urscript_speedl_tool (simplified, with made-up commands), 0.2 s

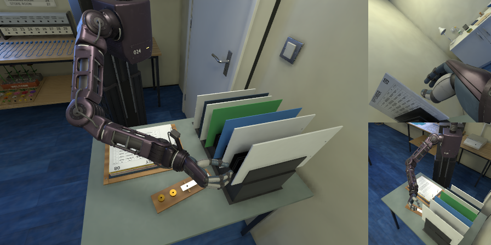R 141 404 241, 99 -3 16, 16 1 -99, 13, tips 13 27 104, 18 52 106, 3 52 105, -10 52 102, -24 54 92. Base. Camera 660, 4 70 72, 100 -6 0

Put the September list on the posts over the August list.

speedl(in_tool([-0.002, -0.012, 0.090, 0.00, 0.00, 0.00]), a=5)
rq_move(215)
set_thumb([0.000, 0.000, 0.000])
set_index([0.000, 0.000, 0.000])
set_middle([0.000, 0.000, 0.000])
set_ring([0.000, 0.000, 0.000])
set_little([0.000, 0.000, 0.000])
set_base([0.000, 0.000, 0.00])
